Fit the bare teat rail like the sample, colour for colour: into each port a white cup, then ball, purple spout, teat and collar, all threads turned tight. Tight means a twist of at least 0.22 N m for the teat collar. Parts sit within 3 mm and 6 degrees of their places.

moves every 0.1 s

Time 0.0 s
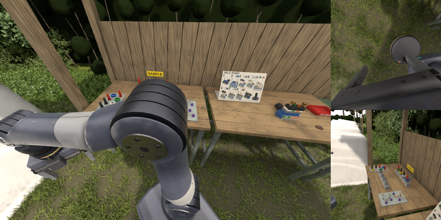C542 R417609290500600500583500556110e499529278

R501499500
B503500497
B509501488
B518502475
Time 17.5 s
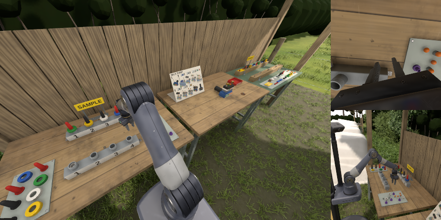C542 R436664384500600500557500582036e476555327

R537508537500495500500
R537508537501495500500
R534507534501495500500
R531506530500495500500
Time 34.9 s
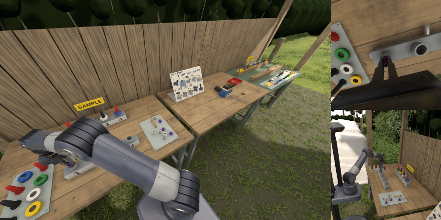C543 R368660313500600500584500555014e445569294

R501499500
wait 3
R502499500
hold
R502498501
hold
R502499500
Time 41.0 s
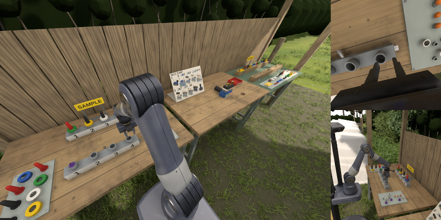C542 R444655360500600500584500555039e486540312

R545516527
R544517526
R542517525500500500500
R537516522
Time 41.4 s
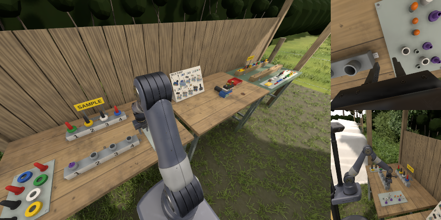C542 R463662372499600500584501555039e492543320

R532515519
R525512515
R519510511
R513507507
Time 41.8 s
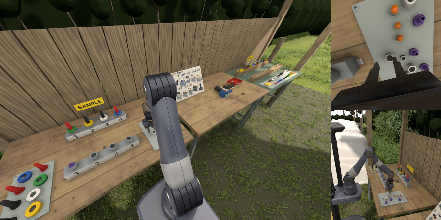C542 R475668379499600500584501555039e496546327

R508504504
hold
R501500500
hold
hold
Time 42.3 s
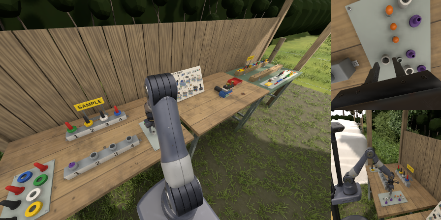C542 R477669380500600500584500555039e496547329

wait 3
R500500498
hold
hold
R500499500
hold
R500501500
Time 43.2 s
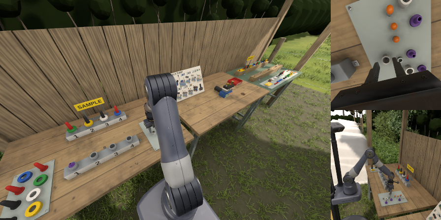C542 R476669380500600500584500555039e496547328

R501503499
R501507499
R501511499
R500512499
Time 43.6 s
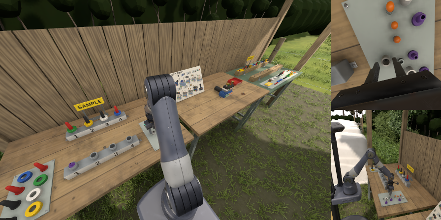C542 R476673380500600500584500555039e496548330

R500509499
R500504500
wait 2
R501500499
hold
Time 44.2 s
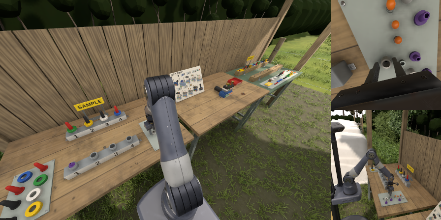C542 R476675380500600500584500555039e495550332

R501499499500499500480
R500499500
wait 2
R501500499
hold
R501498499
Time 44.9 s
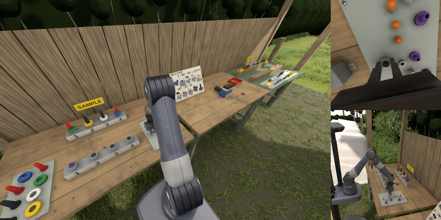C542 R476675380500600500583500555028e495550332

R500496499
R499493499
R496490497
R491485494
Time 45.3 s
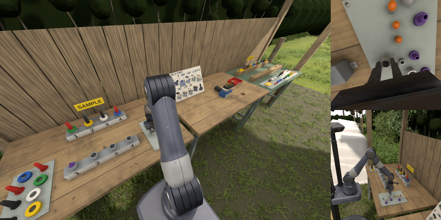C542 R475673379500600500583500555028e495548330

R486481491
R480478487
R473475483
R467476479
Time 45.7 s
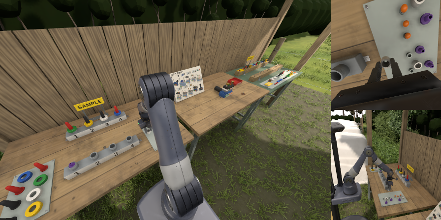C542 R466663374500600500583500555028e493543322

R462477475
R458480473500501500500
R456483473
R455486472
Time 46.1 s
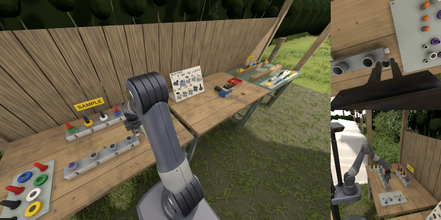C542 R448654363500600501584499555028e487540312

R456489472
R455492472
R455494472
R454495472
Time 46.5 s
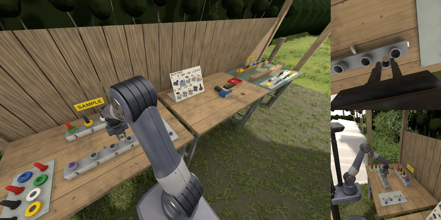C542 R428651350501600500584499555028e479541307

R454497472
R455499472
R455501472
R459503474
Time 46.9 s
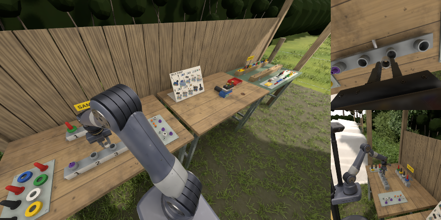C543 R408655337501600500584499555028e469549302

R464504477
R471504481
R478505486
R485505490
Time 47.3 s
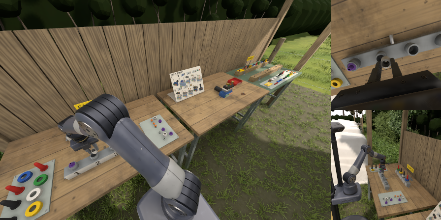C543 R394657329500600500584500555028e461555300

R491504494
R497503498
hold
hold
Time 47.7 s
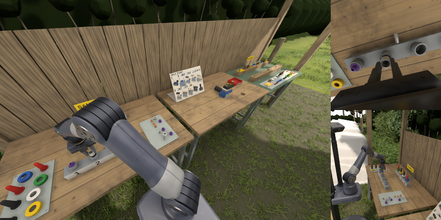C543 R392659327500600500584500555028e459556300

hold
hold
hold
R502499500
hold
hold
hold
R502498500
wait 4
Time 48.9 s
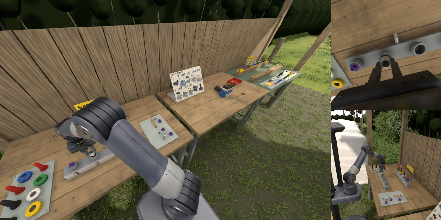C543 R392658327500600500584500555028e459556299

R501502500
R502505500
R502505500
R501504500
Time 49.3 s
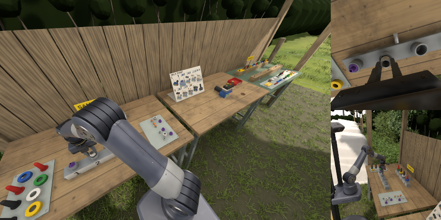C543 R392661327500600500584500555028e458557300

R501503501
hold
R501500500
R501500498
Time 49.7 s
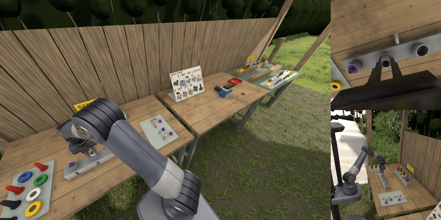C543 R392662327500600500584500555028e458557300

R502500499
R503499500
R502500501
R501501500
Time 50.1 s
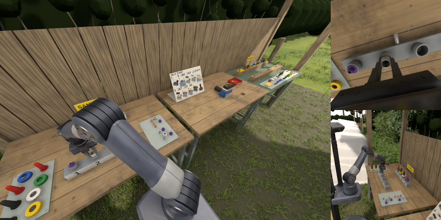C543 R392662328500600500584500555028e458557300

R501501500
R501501500
hold
R501500499
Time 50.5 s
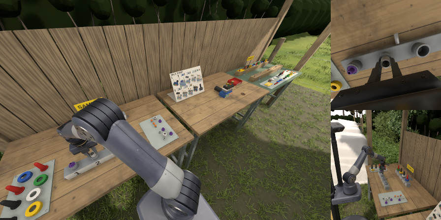C543 R392663327500600500584500555028e458557300

R502499499
R502499500
R502500500
hold
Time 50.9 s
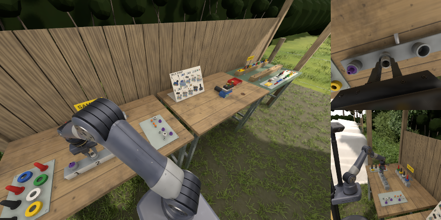C543 R392663327500600500584500555028e458557300

R501500500
hold
hold
hold
R501501500
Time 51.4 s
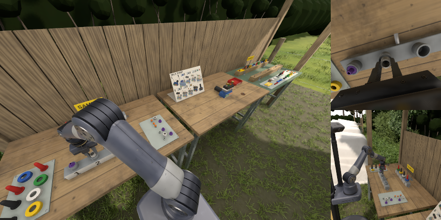C543 R392663327500600500584500555028e457558300

R501502500
R502502500
R502502500
hold
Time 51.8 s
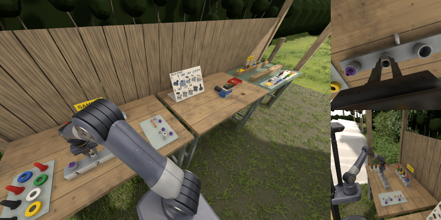C543 R392664327500600500584500555028e457558300

hold
hold
R501499500500500500510
R501499500500500500508
hold
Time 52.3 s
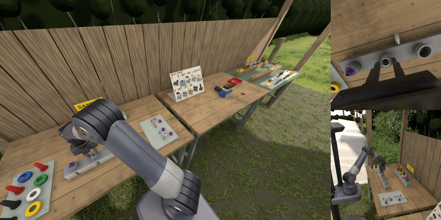C543 R392664328500600500584500555036e457558300

hold
R502497500
R502496500
R505494502
